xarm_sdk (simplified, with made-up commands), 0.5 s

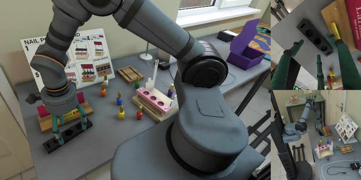R 420 215 46, 0 1 -100, 98 22 1, 91. Base. Camera -16 258 582, 61 -47 -64, -56 -82 8
arm.set_servo_cartesian([419.8, 214.8, 45.8, 179.7, -0.2, 102.4])
arm.set_gripper_position(606)
base.move(0.0, 0.0, 0.0)

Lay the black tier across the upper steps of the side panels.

arm.set_servo_cartesian([419.1, 216.3, 34.2, 180.1, -0.6, 101.6])
base.move(0.0, -0.2, 0.0)
